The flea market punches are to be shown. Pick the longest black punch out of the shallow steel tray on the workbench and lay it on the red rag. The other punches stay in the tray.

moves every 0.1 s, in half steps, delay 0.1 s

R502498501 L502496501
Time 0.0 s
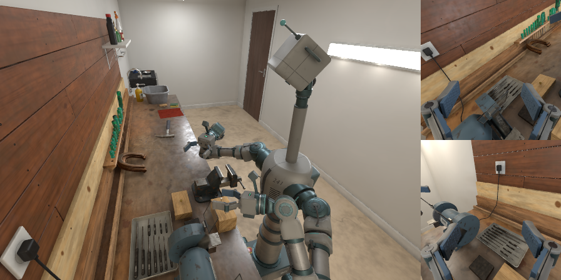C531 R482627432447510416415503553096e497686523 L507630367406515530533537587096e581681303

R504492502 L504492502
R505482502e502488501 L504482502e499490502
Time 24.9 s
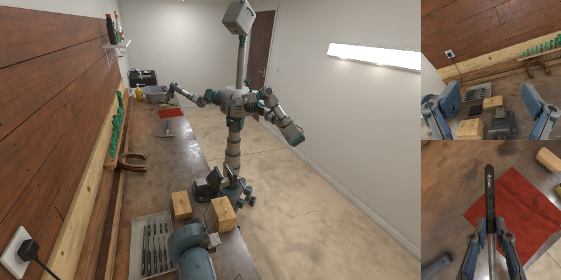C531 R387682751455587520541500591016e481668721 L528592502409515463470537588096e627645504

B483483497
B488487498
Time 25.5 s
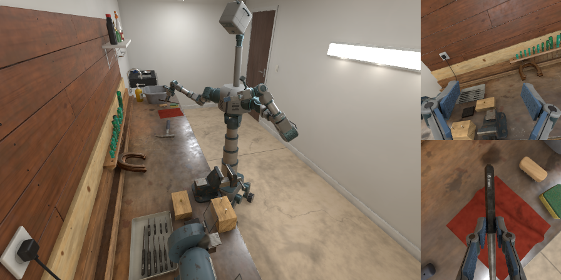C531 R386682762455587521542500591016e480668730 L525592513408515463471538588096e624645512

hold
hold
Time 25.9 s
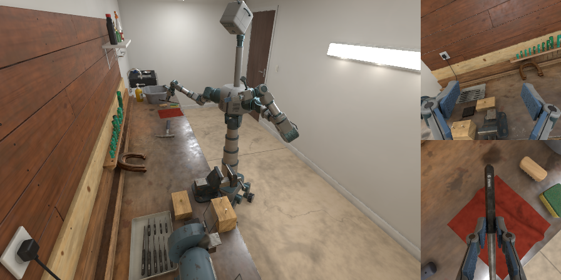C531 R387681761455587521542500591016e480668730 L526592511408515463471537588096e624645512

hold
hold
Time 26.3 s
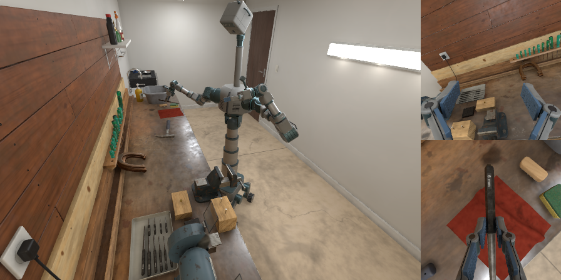C531 R386682762455587521542500591016e480668730 L525592512408515463471537588096e623645512

R505512504
R504532511
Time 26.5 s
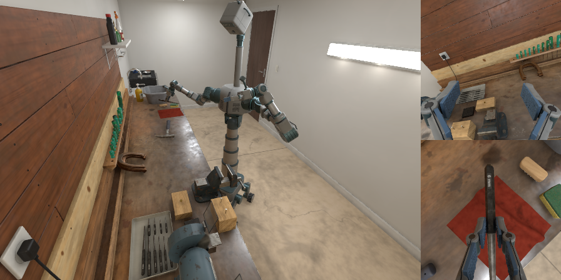C531 R386682762455587521542500591016e480669730 L525592512408515463471537588096e623645512

R503550517
R503560517
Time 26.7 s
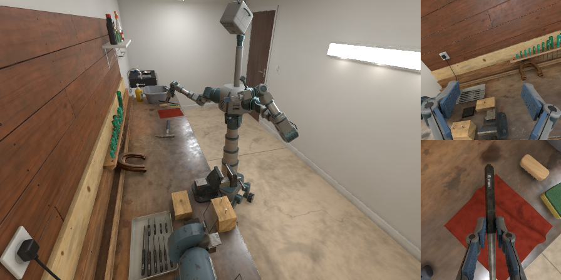C531 R386687763455587521542500591016e481670729 L525592512408515463471537588096e623645512

R505564518499500502500
R503562517
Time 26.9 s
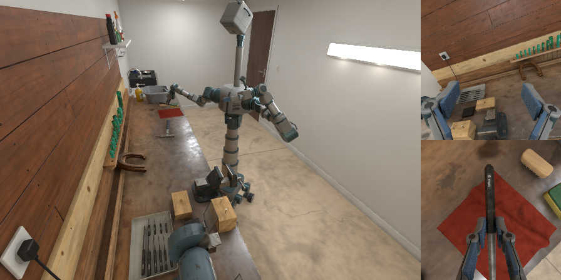C531 R386695765455587521542500591016e482673728 L525592512408515463471537588096e623645512

R503556512
R503550508501500503500e500524485
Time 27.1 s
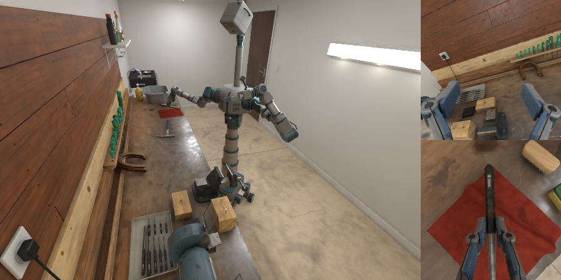C531 R386702767455587520542500591016e483675727 L525592512408515463471537588096e623645512

R505540504
R504532502
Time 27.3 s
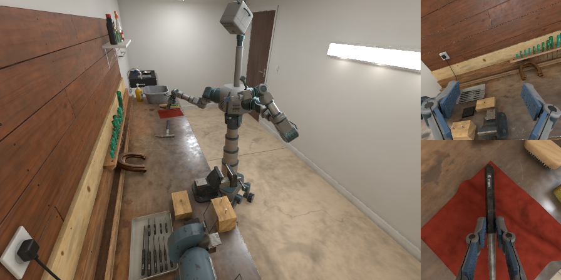C531 R386708767454586521542500591016e483677725 L525592512408515463471537588096e623645512

R504524500
R504518500
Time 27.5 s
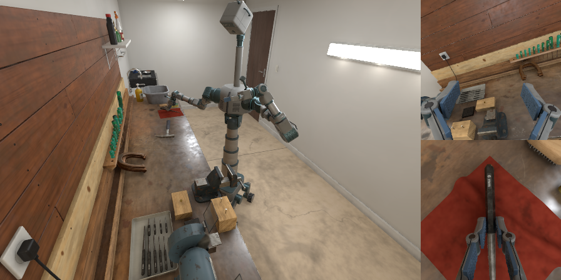C531 R386712767454586521542500591016e483678724 L525592512408515463471537588096e623645512

R504508500
hold
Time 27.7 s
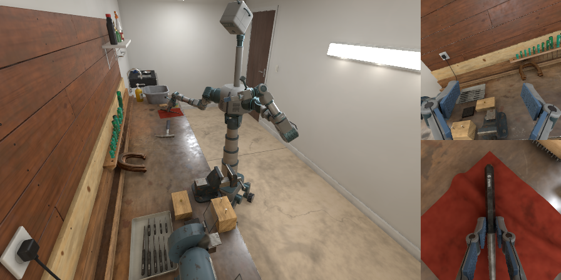C531 R386714767454586521542500591016e484679724 L525592512408515463471537588096e623645512

hold
hold
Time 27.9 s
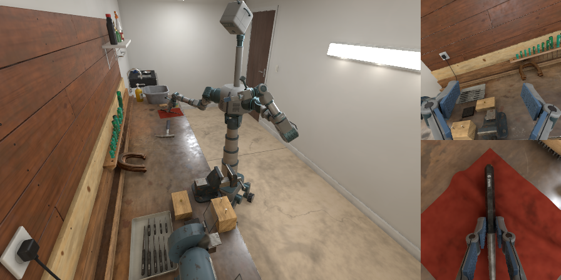C531 R386714767454586521542500591016e484679724 L525592512408515463471537588096e623645512

hold
hold
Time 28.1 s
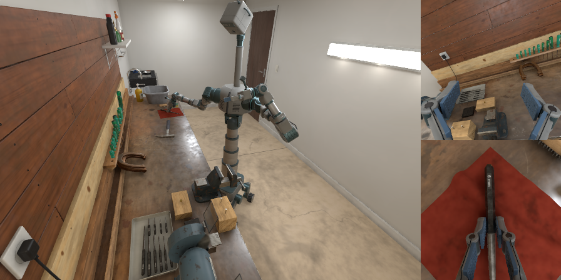C531 R386714768454586521542500591016e484679724 L525592512408515463471537588096e623645512

R502494501
hold
R502494501
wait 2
R503496499500500500524
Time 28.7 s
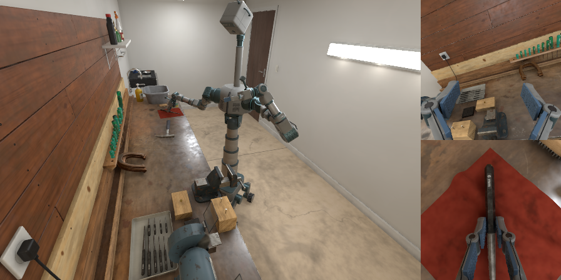C531 R386714768454586521542500591016e483679724 L525592512408515463471537588096e623645512

hold
hold
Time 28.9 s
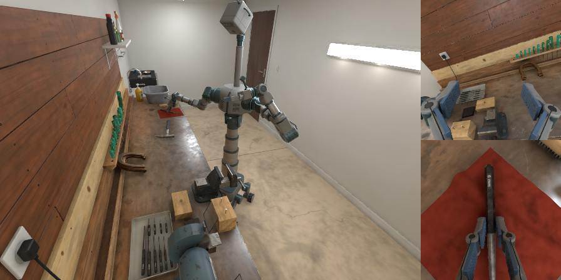C531 R386714767454586521542500591026e483679724 L525592512408515463471537588096e623645512

hold
hold
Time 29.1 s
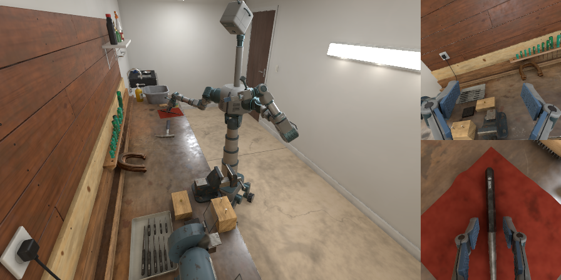C531 R386714767454586521542500591040e483679724 L525592511408515463471537588096e623645512

hold
R504494502
R507476499
R513456495
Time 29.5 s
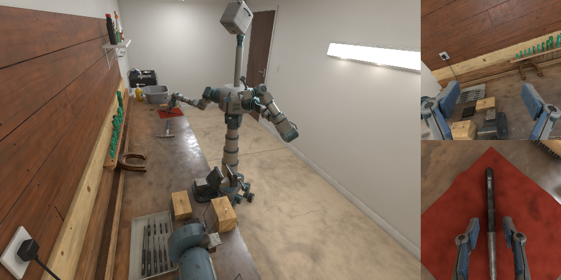C531 R386713768454586521542500591040e484678724 L525592511408515463471537588096e623645512

R522440490
R527430488e515490511
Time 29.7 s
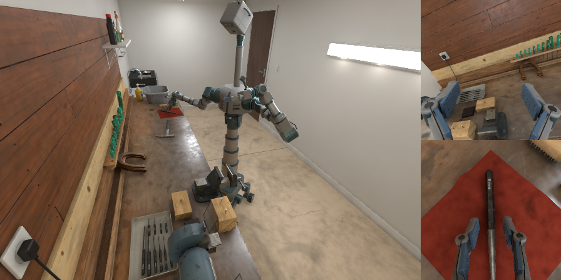C531 R388708767454586521542500591040e486677726 L525592512408515463471537588096e623645512

R533426486
R536428484
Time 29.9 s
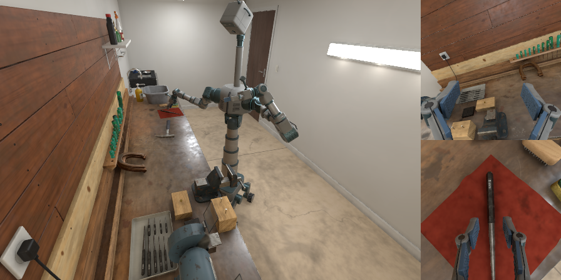C531 R391700765454586521542500591040e488676727 L525592512408515463471537588096e623645512

R536436484
R533444486
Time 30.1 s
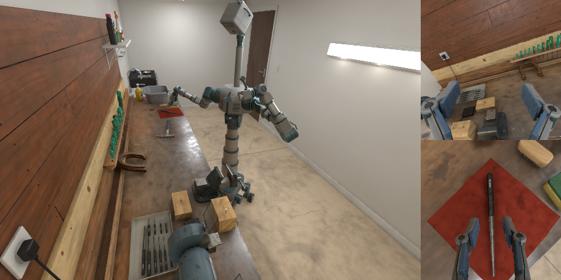C531 R394693764454586521542500591040e490675728 L525592511408515463471537588096e623645512

R529452489
R522462490
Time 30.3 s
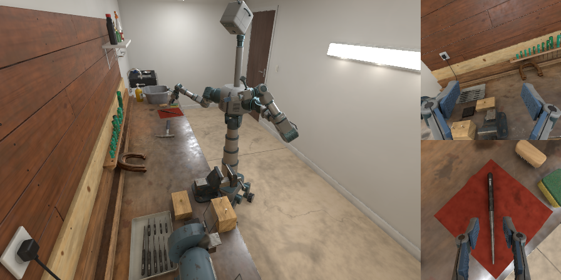C531 R398688762454586521542500591040e492673729 L525592511408515463471537588096e623645512

R513476495
hold
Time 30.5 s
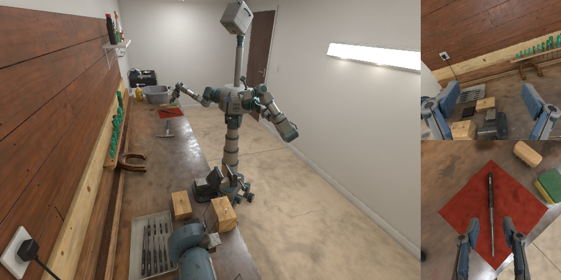C531 R400684761454586521542500591040e493673730 L525592511408515463471537588096e623645512

hold
hold
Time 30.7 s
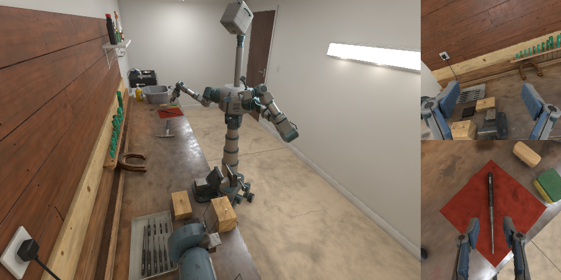C531 R400684761454586521542500591040e493672730 L525592511408515463471537588096e623645512

hold
hold
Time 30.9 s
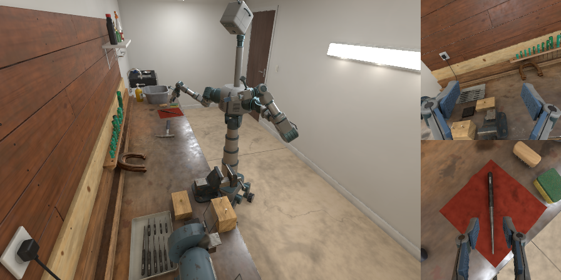C531 R400684761454586521542500591040e493672730 L525592512408515463471537588096e623645512

hold
hold
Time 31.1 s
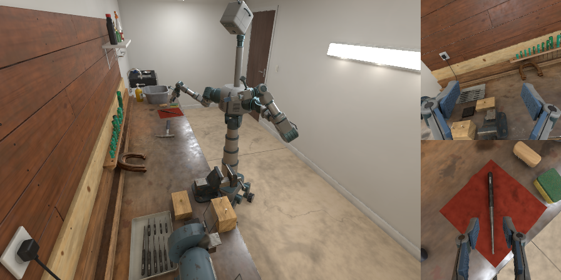C531 R400684761454586521542500591040e493672730 L525592512408515463471537588096e623645512

hold
hold
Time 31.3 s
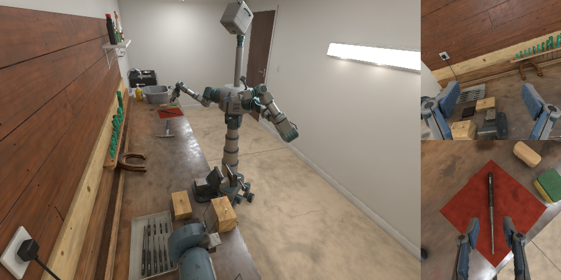C531 R400684761454586521542500591040e493672730 L525592512408515463471537588096e623645512

done
